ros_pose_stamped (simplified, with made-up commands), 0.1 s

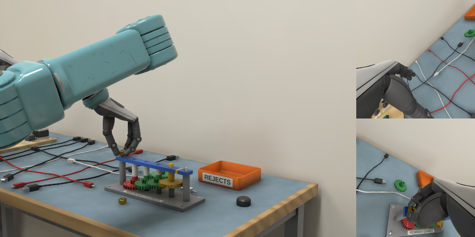R 532 -45 97, 1 1 -100, 85 -52 0, 7, tips 16 35 124, 24 58 125, 6 56 125. L 460 292 206, 0 0 -100, -100 0 0, 96, tips 15 12 123, 21 -106 124, 4 -106 125. Base. Camera -269 -860 375, 77 61 -17, 62 -78 -1
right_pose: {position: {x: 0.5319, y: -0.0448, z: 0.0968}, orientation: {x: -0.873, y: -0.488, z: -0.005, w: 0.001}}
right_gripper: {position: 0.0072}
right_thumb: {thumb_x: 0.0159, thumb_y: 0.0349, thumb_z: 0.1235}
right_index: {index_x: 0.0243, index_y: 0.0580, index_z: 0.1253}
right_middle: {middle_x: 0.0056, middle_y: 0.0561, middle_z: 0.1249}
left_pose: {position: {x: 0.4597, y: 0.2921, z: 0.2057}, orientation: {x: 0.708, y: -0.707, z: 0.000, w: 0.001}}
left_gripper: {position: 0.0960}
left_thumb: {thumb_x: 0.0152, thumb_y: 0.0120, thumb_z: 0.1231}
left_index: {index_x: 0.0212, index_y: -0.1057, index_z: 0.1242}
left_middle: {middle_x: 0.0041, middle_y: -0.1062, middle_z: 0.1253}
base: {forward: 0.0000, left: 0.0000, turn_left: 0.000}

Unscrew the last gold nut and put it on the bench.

right_pose: {position: {x: 0.5304, y: -0.0446, z: 0.0988}, orientation: {x: -0.726, y: -0.687, z: -0.004, w: 0.002}}
right_gripper: {position: 0.0000}
right_thumb: {thumb_x: 0.0174, thumb_y: 0.0514, thumb_z: 0.1169}
right_index: {index_x: 0.0222, index_y: 0.0471, index_z: 0.1213}
right_middle: {middle_x: 0.0054, middle_y: 0.0480, middle_z: 0.1209}
left_pose: {position: {x: 0.4596, y: 0.2922, z: 0.2058}, orientation: {x: 0.708, y: -0.707, z: 0.000, w: 0.000}}
